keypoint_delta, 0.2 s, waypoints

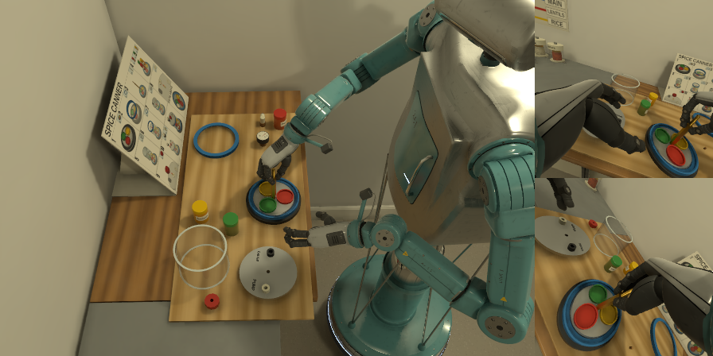R 9 1057 827, -5 100 0, -90 -4 -43, 4, tips 15 37 124, 25 55 126, 7 56 125. L 82 1028 658, -43 57 69, 85 0 53, 80, tips 15 0 125, 21 -94 126, 4 -94 125. Base. Camera 1180, -1 79 62, 100 1 0

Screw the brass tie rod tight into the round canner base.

R498500497500500496504500518t501510497i498494498m499495498 L500500500t500500500i500500500m500501500 B500500500
